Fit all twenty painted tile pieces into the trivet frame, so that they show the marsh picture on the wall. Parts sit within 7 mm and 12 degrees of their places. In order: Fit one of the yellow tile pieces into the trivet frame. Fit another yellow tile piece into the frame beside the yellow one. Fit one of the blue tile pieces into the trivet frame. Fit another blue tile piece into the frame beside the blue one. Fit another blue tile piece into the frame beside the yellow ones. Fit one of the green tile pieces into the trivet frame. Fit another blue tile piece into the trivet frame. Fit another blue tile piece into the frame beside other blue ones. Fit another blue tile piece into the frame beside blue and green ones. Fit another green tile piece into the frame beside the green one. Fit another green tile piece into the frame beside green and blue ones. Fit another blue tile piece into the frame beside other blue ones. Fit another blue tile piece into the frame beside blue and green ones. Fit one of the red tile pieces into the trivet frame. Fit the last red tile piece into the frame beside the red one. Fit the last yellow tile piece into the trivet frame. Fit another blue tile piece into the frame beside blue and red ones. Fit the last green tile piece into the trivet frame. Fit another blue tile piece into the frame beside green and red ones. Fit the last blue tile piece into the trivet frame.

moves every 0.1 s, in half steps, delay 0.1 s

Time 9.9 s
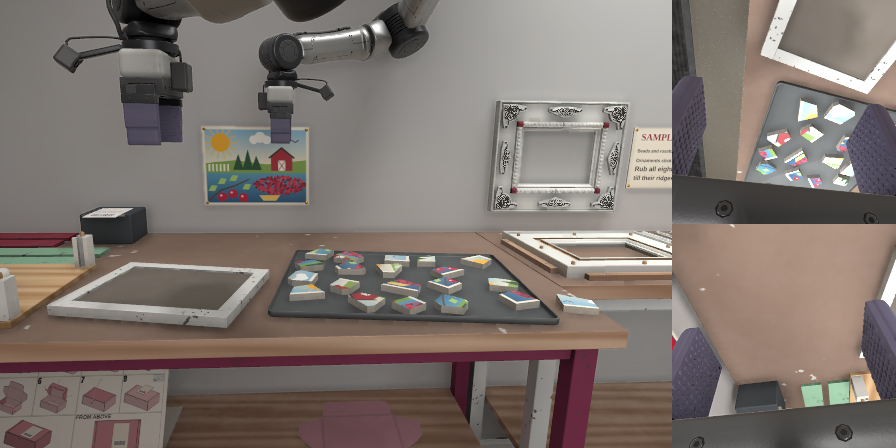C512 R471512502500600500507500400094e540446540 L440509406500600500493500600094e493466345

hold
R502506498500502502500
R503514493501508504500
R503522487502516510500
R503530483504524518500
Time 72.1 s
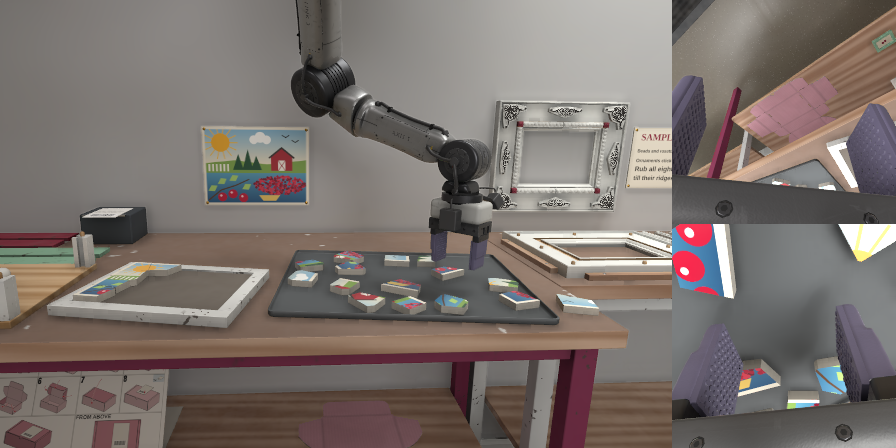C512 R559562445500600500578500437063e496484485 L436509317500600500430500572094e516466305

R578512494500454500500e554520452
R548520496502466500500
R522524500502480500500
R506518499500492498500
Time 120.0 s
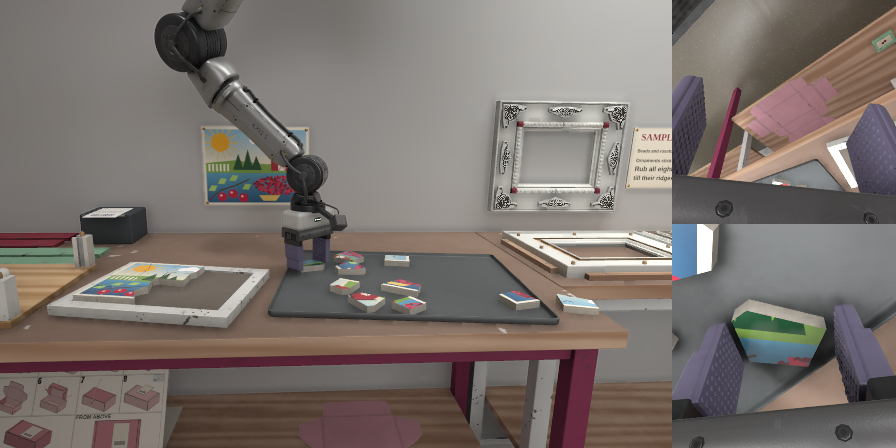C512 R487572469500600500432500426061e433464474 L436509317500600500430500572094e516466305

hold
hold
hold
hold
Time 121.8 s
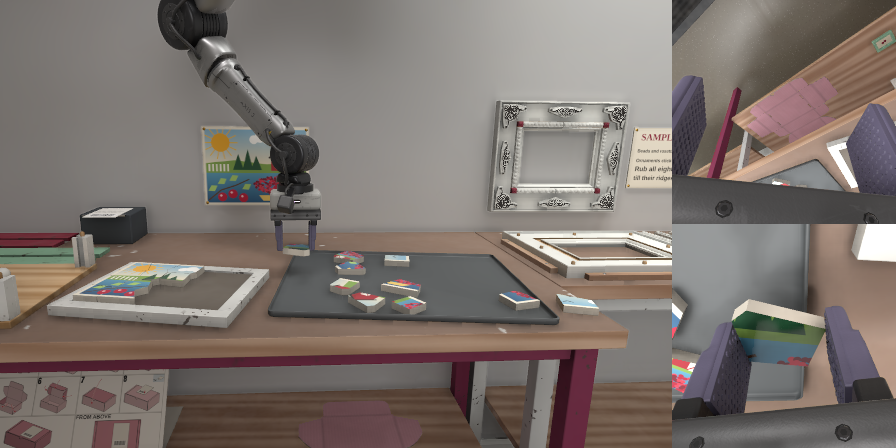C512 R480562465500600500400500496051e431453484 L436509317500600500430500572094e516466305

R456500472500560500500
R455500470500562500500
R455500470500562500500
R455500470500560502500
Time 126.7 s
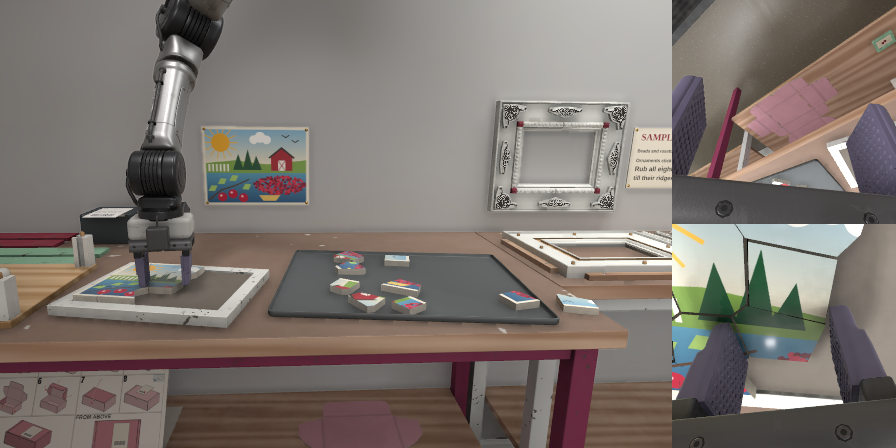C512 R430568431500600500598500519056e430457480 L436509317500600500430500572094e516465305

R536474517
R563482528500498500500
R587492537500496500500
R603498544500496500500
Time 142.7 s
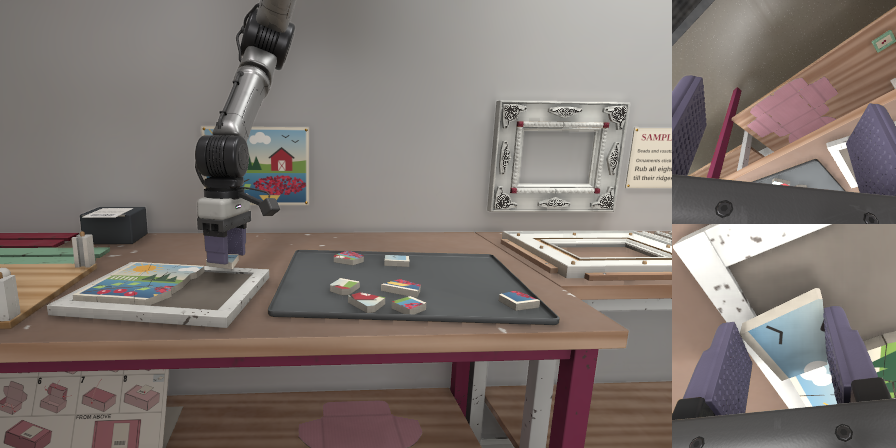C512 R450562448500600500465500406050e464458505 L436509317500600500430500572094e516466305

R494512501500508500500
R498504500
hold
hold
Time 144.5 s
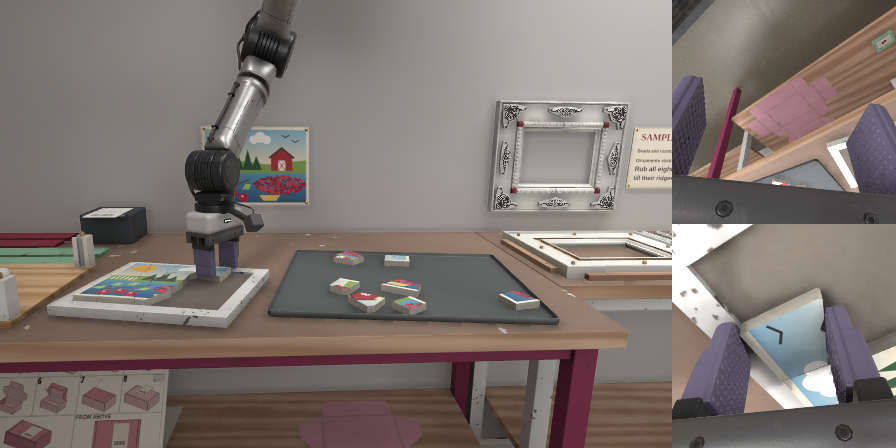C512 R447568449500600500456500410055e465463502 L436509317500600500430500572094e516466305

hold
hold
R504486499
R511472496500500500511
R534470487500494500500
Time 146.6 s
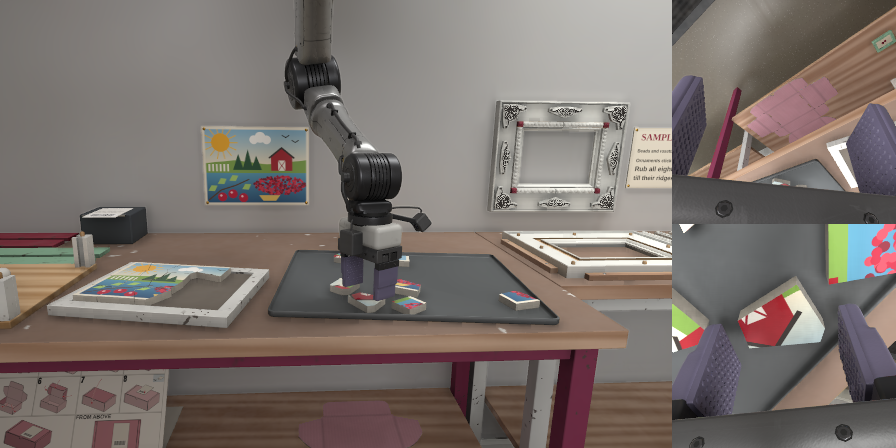C512 R514567422500600500561500420066e489481489 L436509317500600500430500572094e516466305

R500508502
R498516502e494506493
R498518500
R498518500
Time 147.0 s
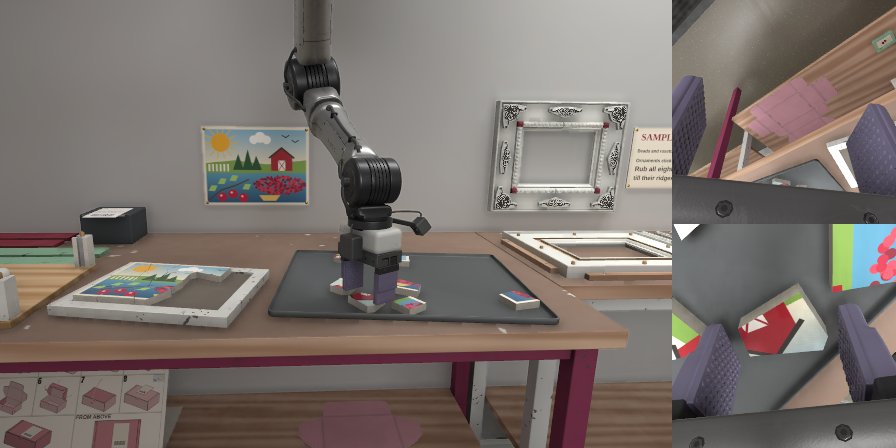C512 R514570423500600500560500420066e488481488 L436509317500600500430500572094e516466305

hold
hold
R500500500
R500500500500500500487
hold
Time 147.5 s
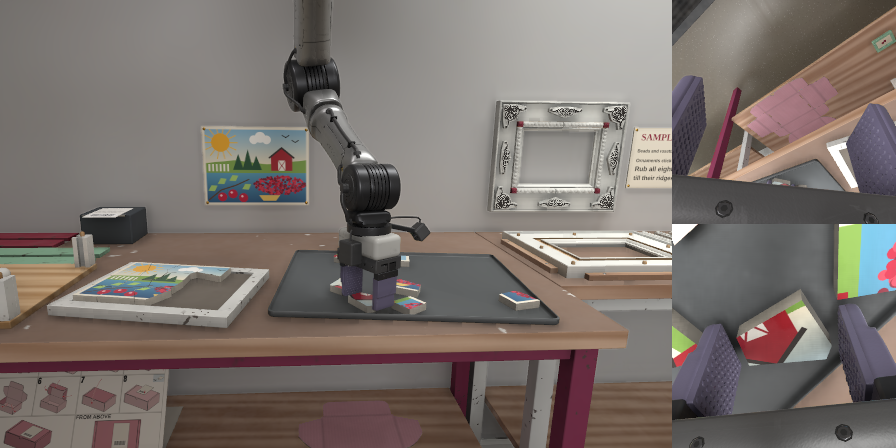C512 R514571423500600500560500420066e488482487 L436509317500600500430500572094e516466305

hold
hold
hold
hold
hold
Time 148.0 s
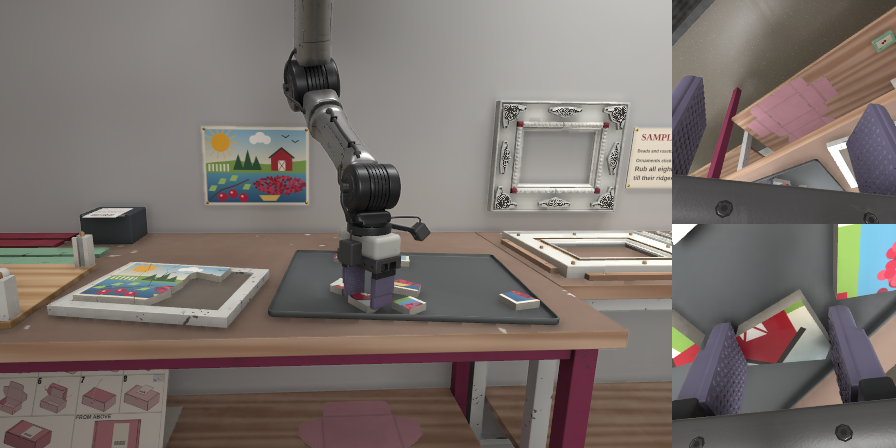C512 R514571423500600500560500420055e488482487 L436509317500600500430500572094e516466305

hold
R500494500
R500488500500502500500
R498480500500508500500
R494474501500514500500
R486470503500528500500
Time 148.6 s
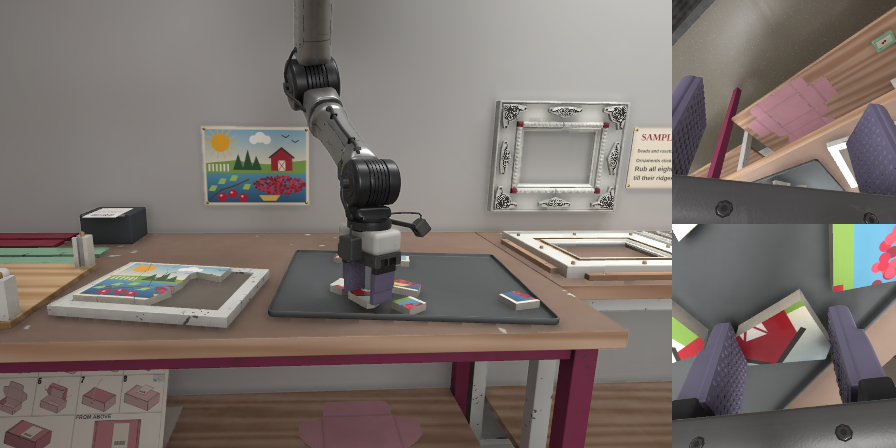C512 R514569423500600500558500419055e488481488 L436509317500600500430500572094e516466305

R477468507500542500500
R461474510500552500500
R447482513500558500500e502480522
R437492513500562500500e500484518
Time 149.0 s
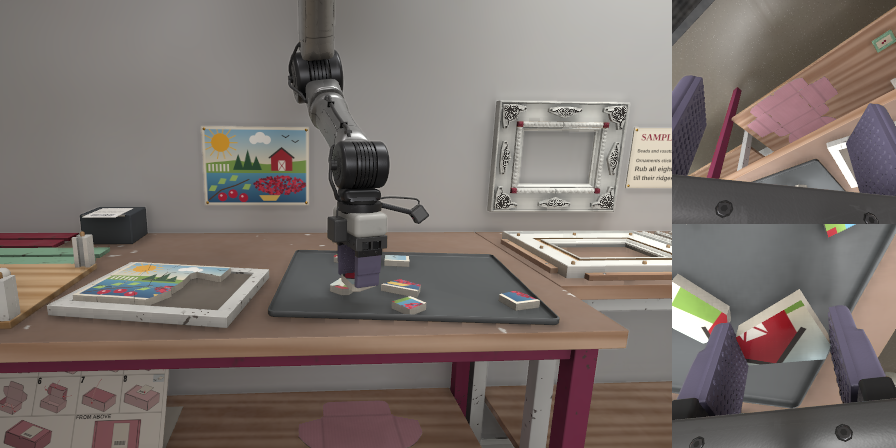C512 R508562424500600500532500405055e490477493 L436509317500600500430500572094e516466305

R431498514500562502500e501486516
R428500517500562502500
R428500517500562500500
R428500517500560500500
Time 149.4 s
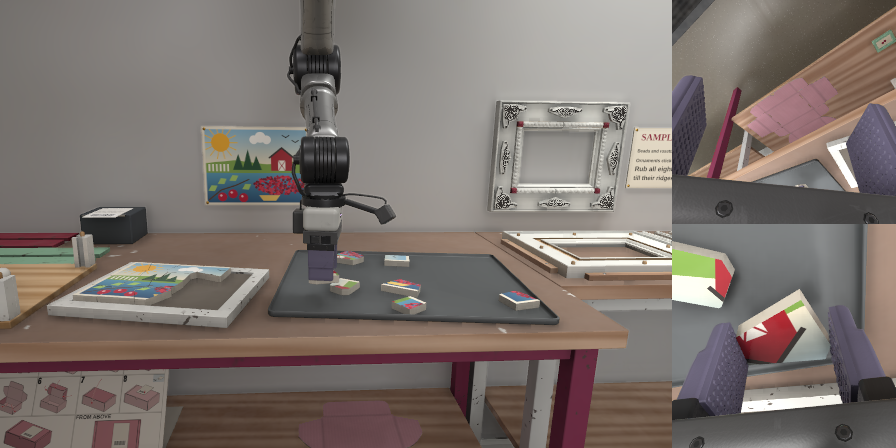C512 R494561427500600500485500401055e491474497 L436509317500600500430500572094e516466305

R428500517500560500500
R426500517500562500500e505498503
R426500517500562502500e506500499
R428500517500562502500e509504494
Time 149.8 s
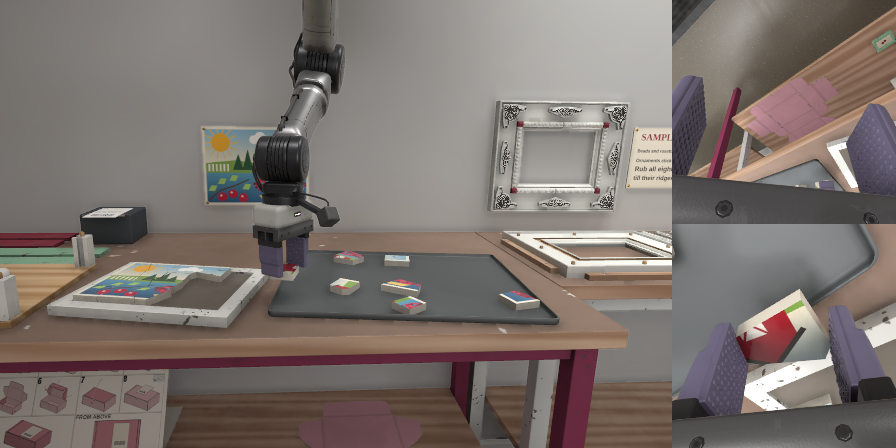C512 R478561430500600500442500419055e492472499 L436509317500600500430500572094e516466305

R430500516500560500500
R430500516500560500500
R430500516500562500500
R435500513500562500500
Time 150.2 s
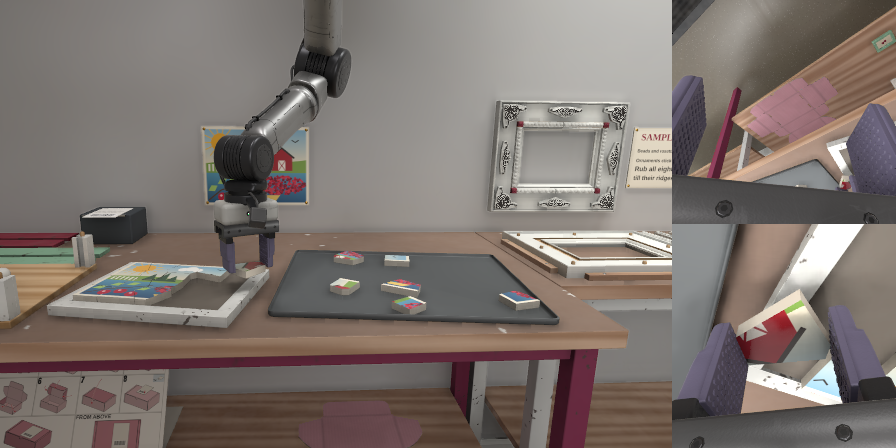C512 R462561434500600500411500454055e494474497 L436509317500600500430500572094e516466305

R439500512502562502500e509522476
R447500511500560502500
R455504511500560500500
R465508507500554500500
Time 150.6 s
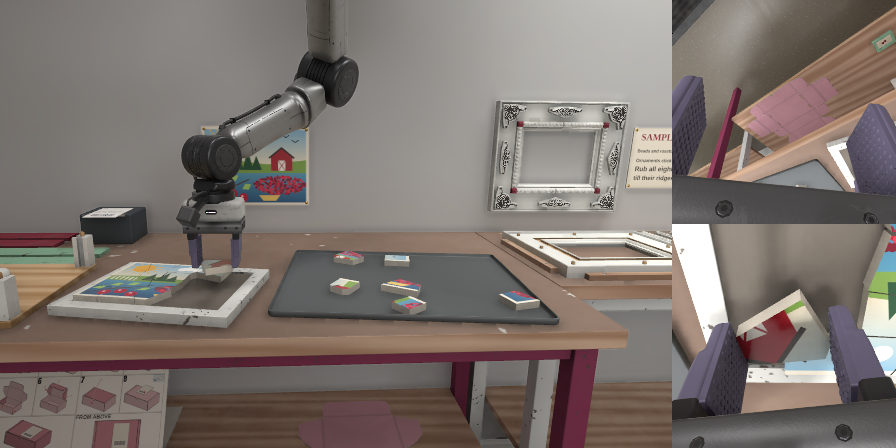C512 R448562437500600500400500500055e497479492 L436509317500600500430500572094e516466305

R473510506500546500500
R484510503500532502500
R494510501502520502500
R498506500502510500500
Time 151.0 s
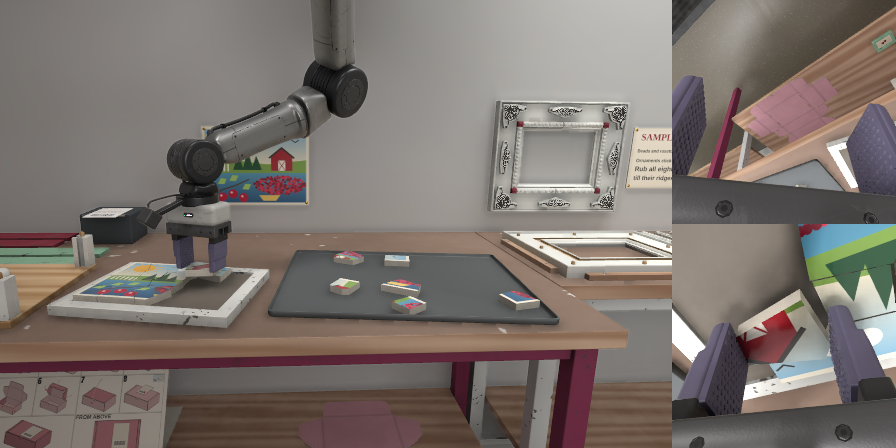C512 R442564438500600500406500534055e501484485 L436509317500600500430500572094e516466305

R498502500500502500500
hold
hold
R500504498
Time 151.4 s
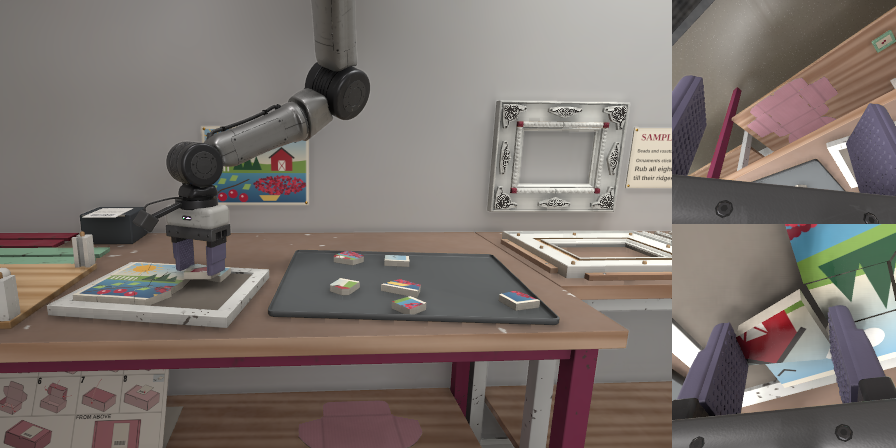C512 R442565438500600500407500538055e501484483 L436509317500600500430500572094e516466305

R500508498
R498510500e494500499
R498510502e492500502
R496508503
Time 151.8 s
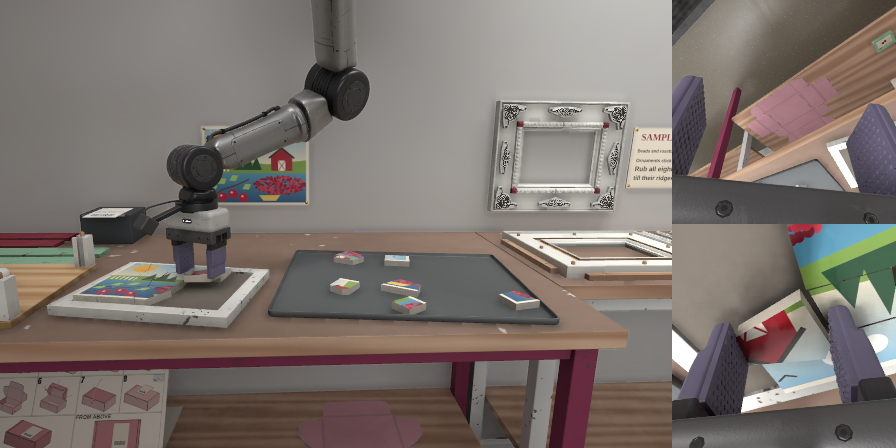C512 R442566438500600500407500538055e501485483 L436509317500600500430500572094e516466305

R496508503
hold
hold
hold
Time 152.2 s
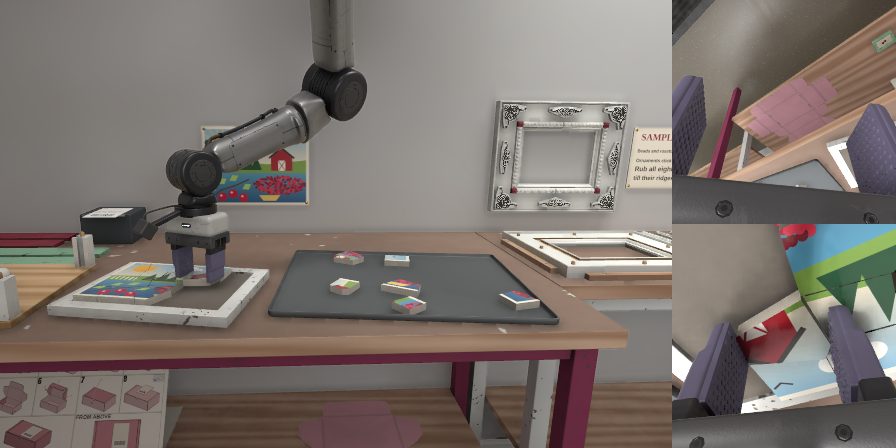C512 R441568439500600500407500538055e500485483 L436509317500600500430500572094e516466305

R500500500500500500505
hold
hold
hold
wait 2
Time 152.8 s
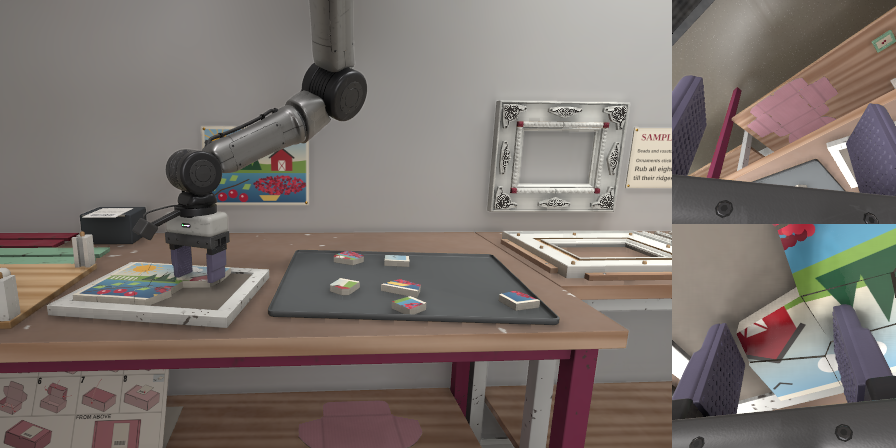C512 R441568439500600500407500538060e500485483 L436509317500600500430500572094e516466305

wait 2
R500494500
R502486502500500500505
R509480506500494500500
R517480511500484500500
R526484517500470500500
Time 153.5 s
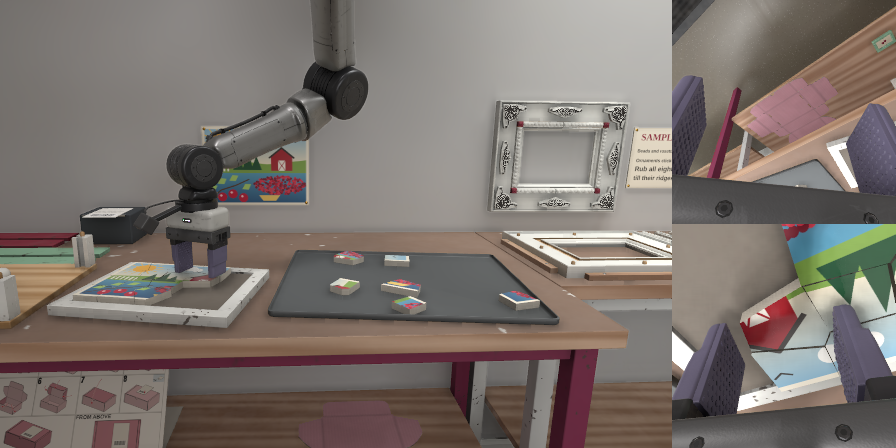C512 R442565439500600500407500536060e501484484 L436509317500600500430500572094e516466305

R533490522500458500500
R541494528500448500500e489456555
R547498531500442500500e483450559
R554498536500438500500
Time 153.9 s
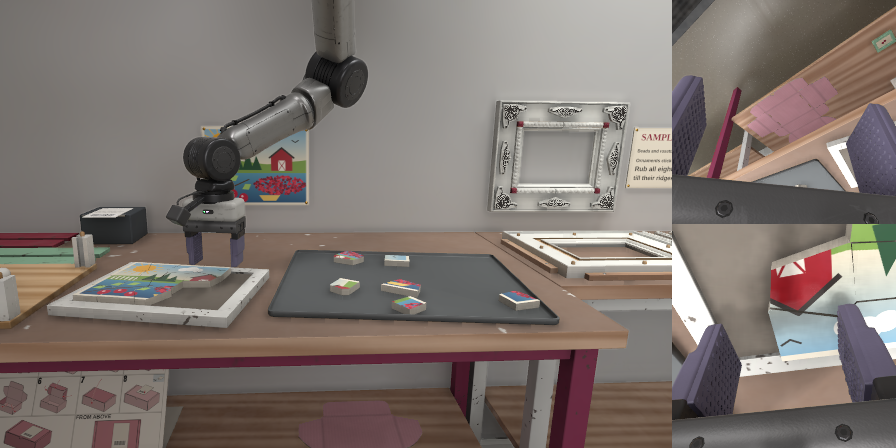C512 R449563444500600500400500507065e500477494 L436509317500600500430500572094e516466305

R559500537500438498500
R559500539500438498500
R559500539500436500500
R559500539500438500500e477450537
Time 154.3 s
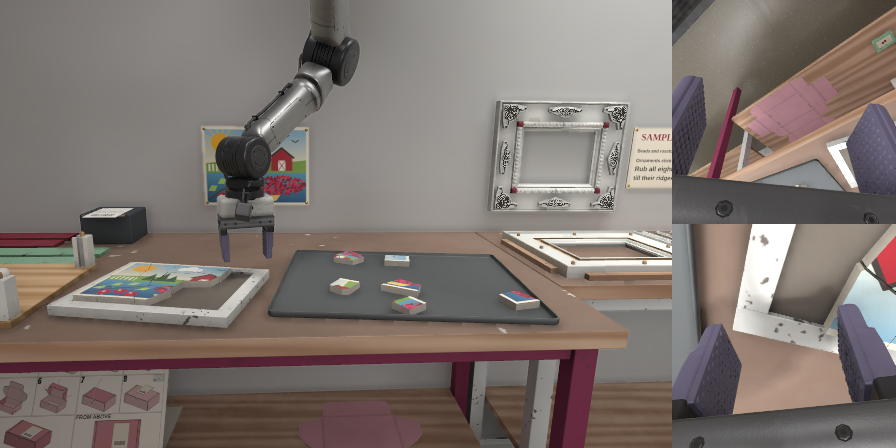C512 R462562452500600500408500460065e497465505 L436509317500600500430500572094e516466305

R561500539500438500500e474452534
R559500539500438500500
R561500541500438498500
R559500541500438498500
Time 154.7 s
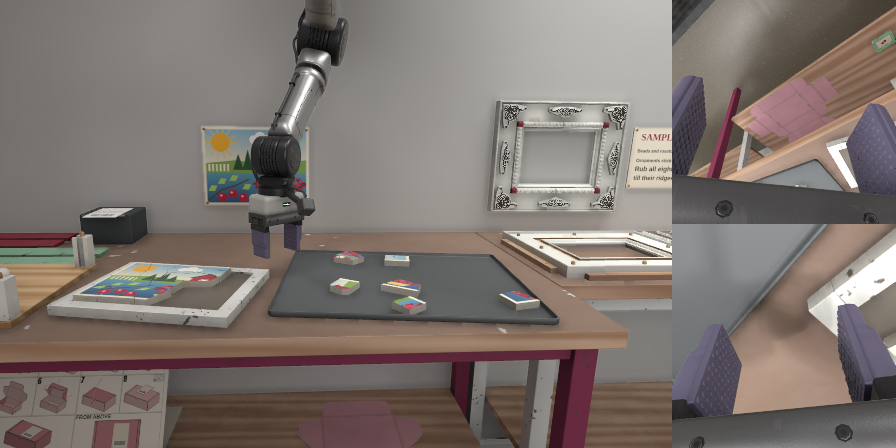C512 R475562461499600500437500422065e493455512 L436509317500600500430500572094e516466305

R557500539500438500500
R559500539500438500500
R561500539500438500500e488478511
R559500539500438500500
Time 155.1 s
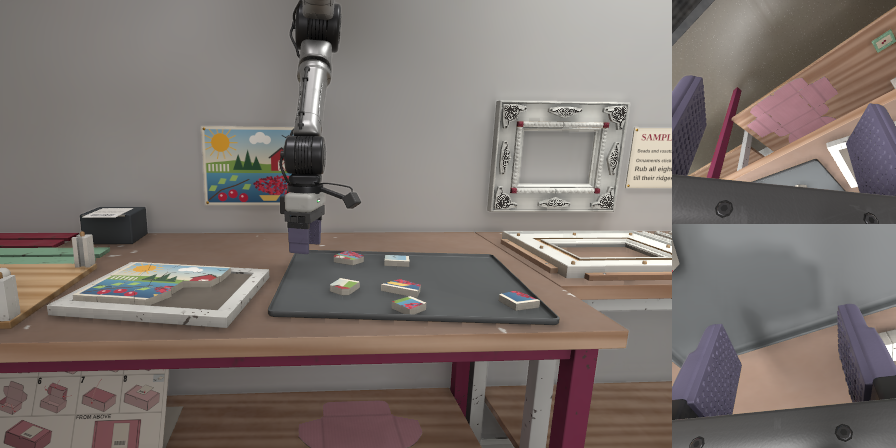C512 R488562469500600500480500402065e490449516 L436509317500600500430500572094e516466305

R557500537500438500500
R554500536500438500500
R550502533500438500500
R542506526500438500500
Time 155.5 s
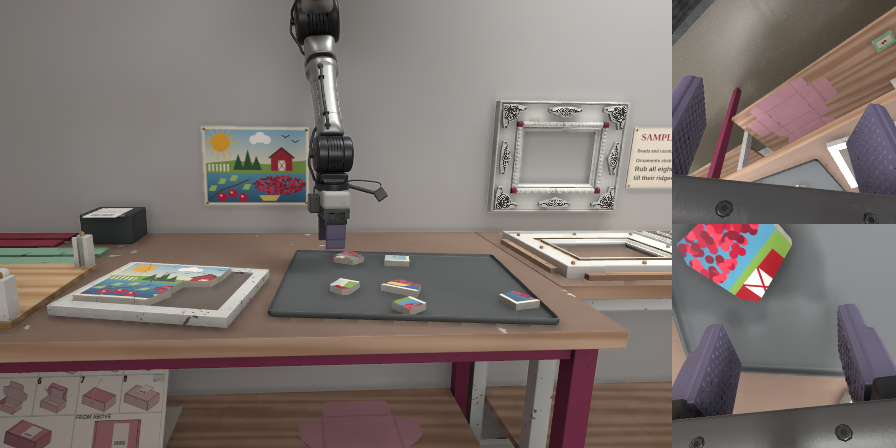C512 R500562478500600500528500404065e489445517 L436509317500600500430500572094e516465305

R535508523502440500500e483506497
R526512517502446500500
R517518511500452500500
R511518504500466498500
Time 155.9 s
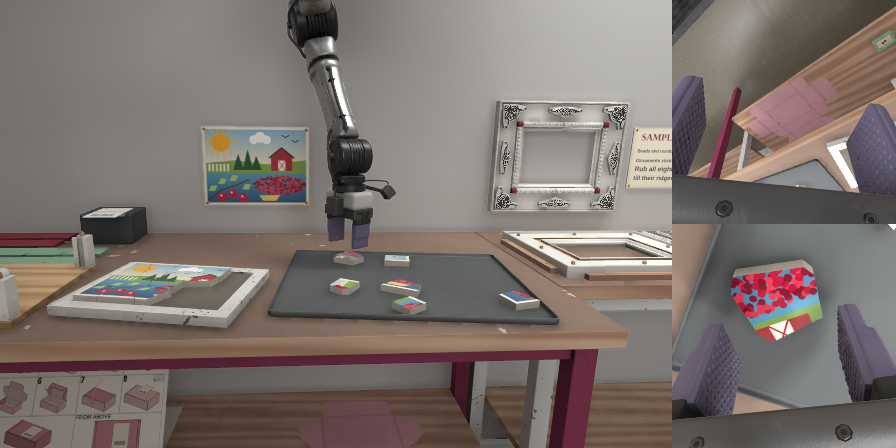C512 R508564483499600500567501426065e487447517 L436509317500600500430500572094e516466305

R504514501500480498500
R498506500500492500500
hold
R500500500
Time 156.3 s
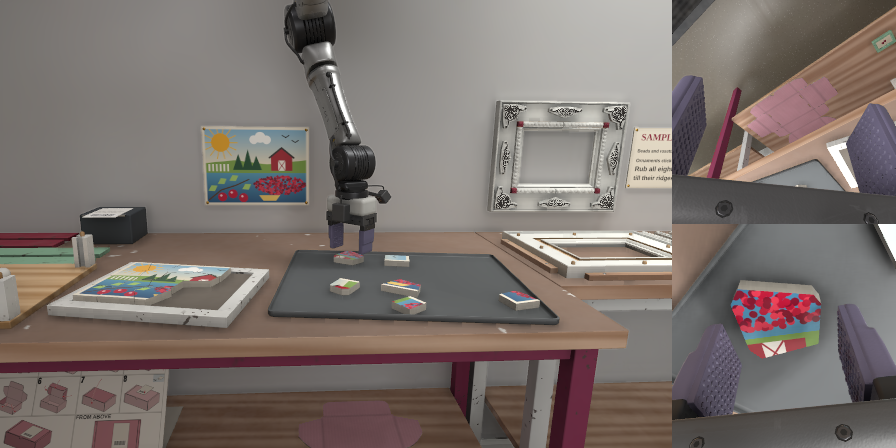C512 R509567484500600500579500439065e486449515 L436509317500600500430500572094e516466305

hold
R500502500
R500506500
R498510502
R498512502
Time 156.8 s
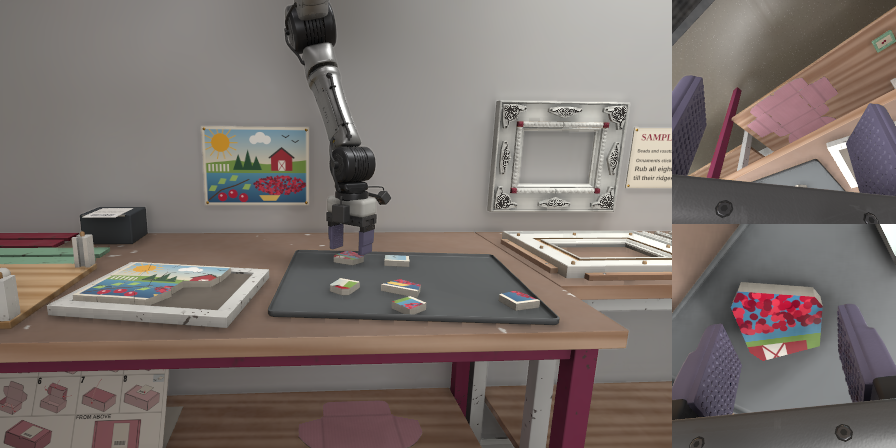C512 R509568484500600500579500439065e486450515 L436509317500600500430500572094e516466305

R498514502
R500514500
R500512500500498500500
R500506500
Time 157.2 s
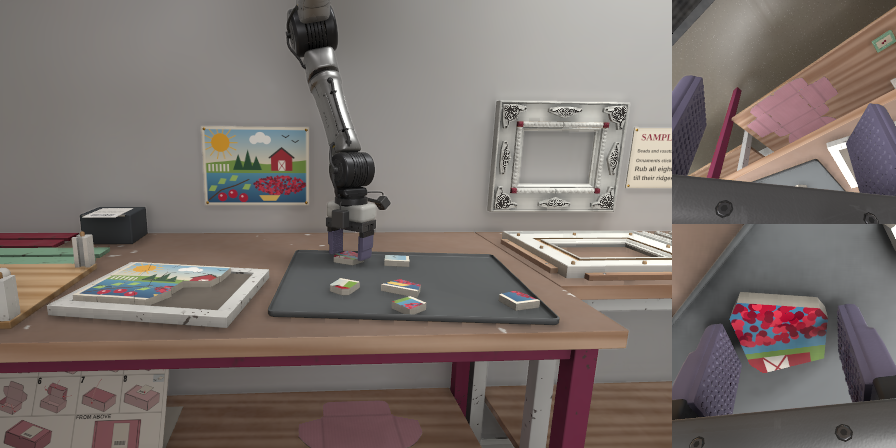C512 R509571484500600500579500439065e487452514 L436509317500600500430500572094e516466305

hold
hold
R500500500500500500487
hold
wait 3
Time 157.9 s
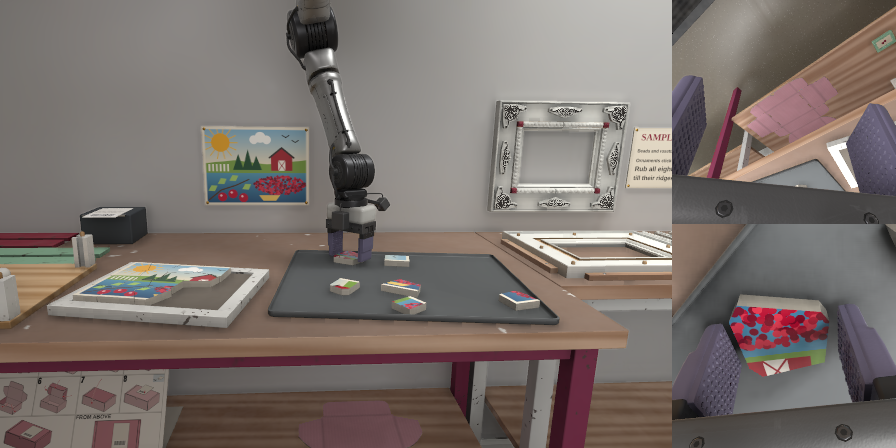C512 R509572484500600500580500439065e487452514 L436509317500600500430500572094e516466305

hold
hold
hold
R500492500
R500484500500502500500
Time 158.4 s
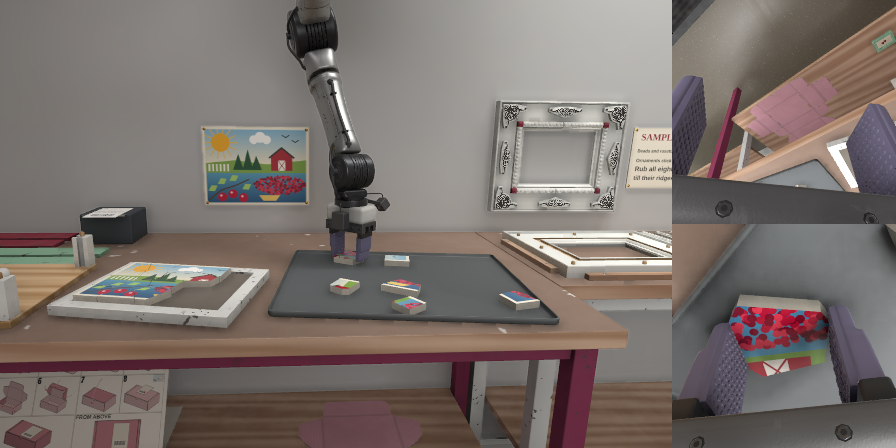C512 R509572484500600500580500439055e487452514 L436509317500600500430500572094e516466305

R498476498500508500500
R493468495500514500500
R483466485500528500500
R470468475500542500500e486480509
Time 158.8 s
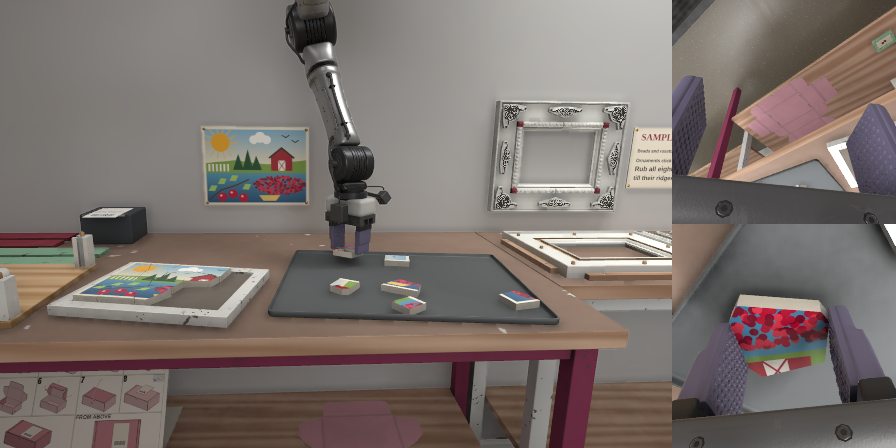C512 R508566484500600500576500435055e486448516 L436509317500600500430500572094e516466305

R456478464500552500500
R444488454500558500500
R438496447500562500500
R436500446500562500500
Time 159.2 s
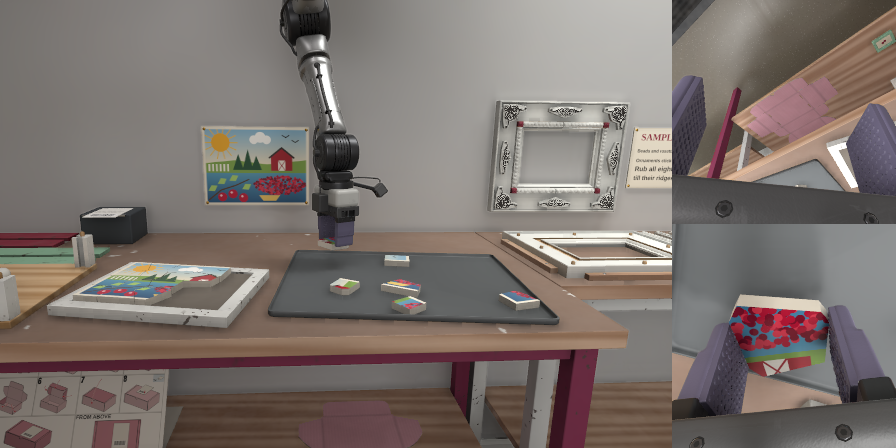C512 R499561476500600500547500412055e483446517 L436509317500600500430500572094e516466305

R436500446500562500500
R436500446500562500500e499526486
R436500446500560502500e501530484
R435500444500560502500
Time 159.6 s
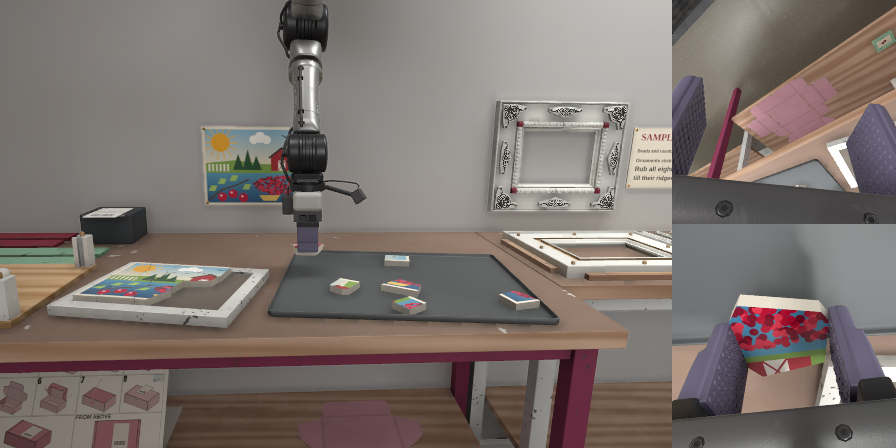C512 R486561464500600500501500400055e483451514 L436509317500600500430500572094e516466305

R436500446498560500500
R436500446498562500500
R436500446500562500500
R436500446500562500500e515550462
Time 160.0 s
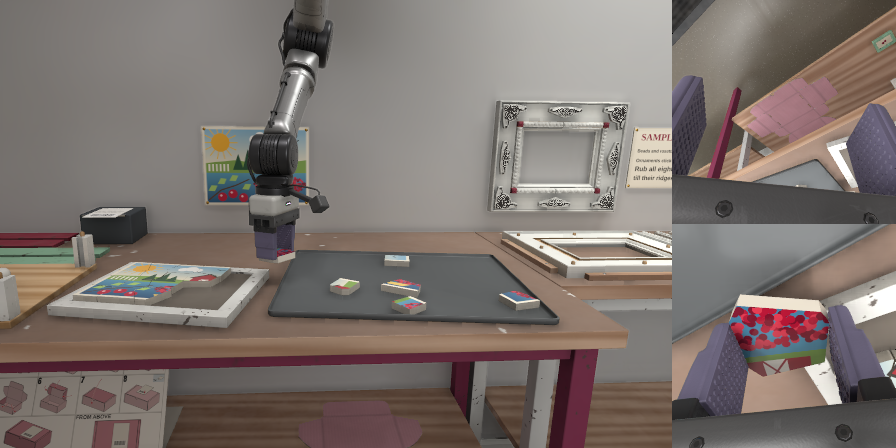C512 R471561452500600500455500410055e486459510 L436509317500600500430500572094e516466305

R434500446500560500500e512552457
R434500446500560502500e515556452
R438500447500562502500e515556446
R443500450500562500500
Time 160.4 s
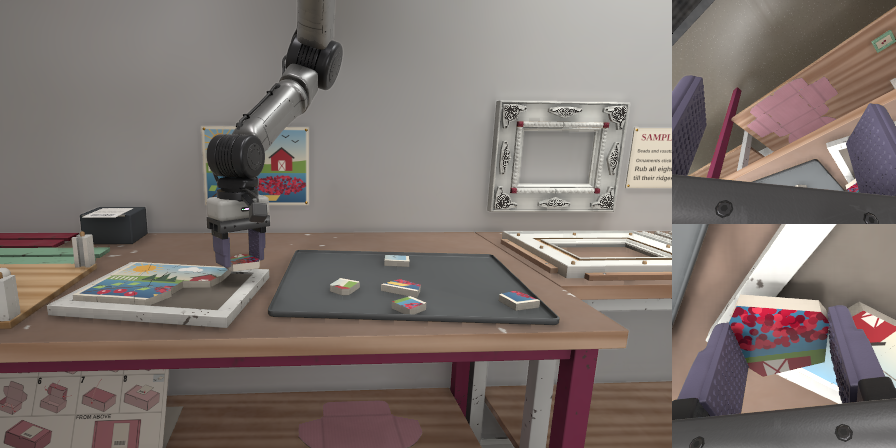C512 R457561440500600500420500441055e489471500 L436509317500600500430500572094e516466305

R448500455500560500500
R456502462500560500500
R465506470500554500500
R473510477500546502500e511532455
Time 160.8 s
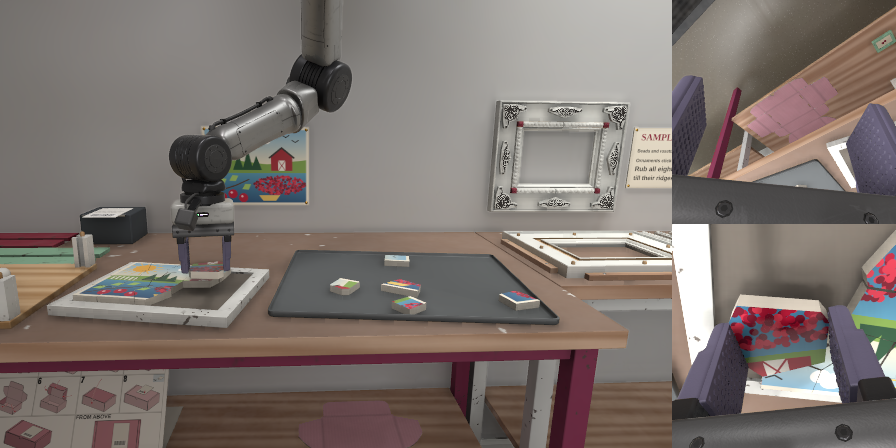C512 R446562430500600500401500484055e493482487 L436509317500600500430500572094e516466305

R483514487500534502500
R493512495500520500500
R498508498500508500500
hold
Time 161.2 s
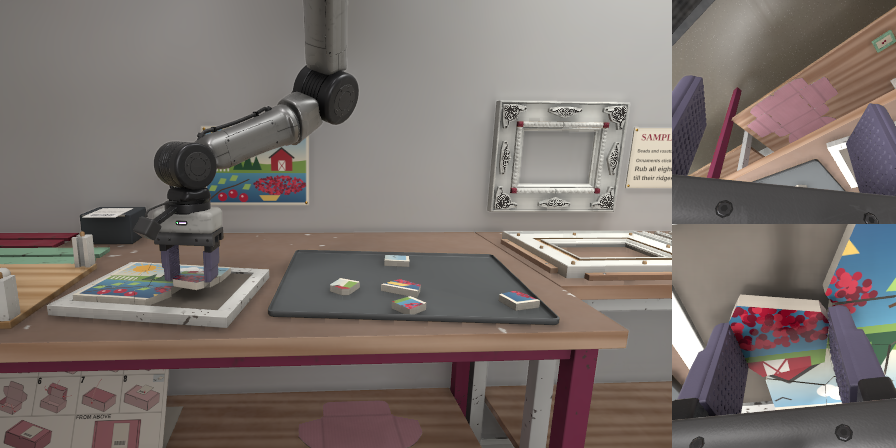C512 R442564427500600500401500510055e496487480 L436509317500600500430500572094e516466305

hold
hold
R500504500500500500500
R500508500
R500510500
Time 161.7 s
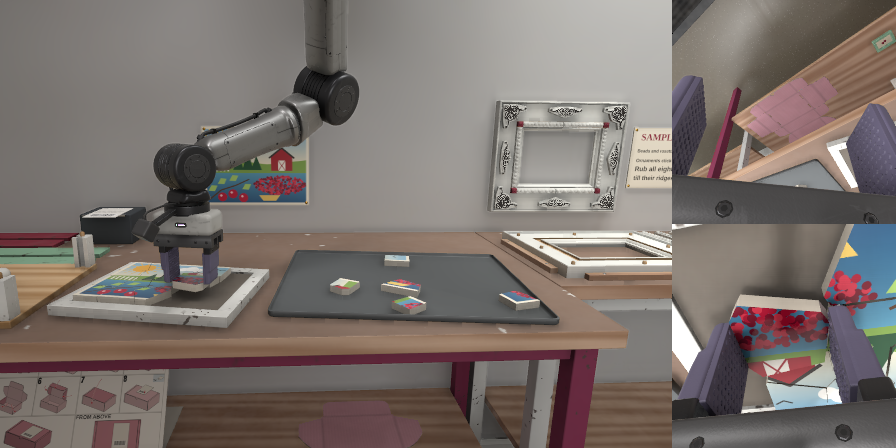C512 R442565427500600500401500511055e496487479 L436509317500600500430500572094e516466305

R498508500
R498508500
R496506503
R498504502
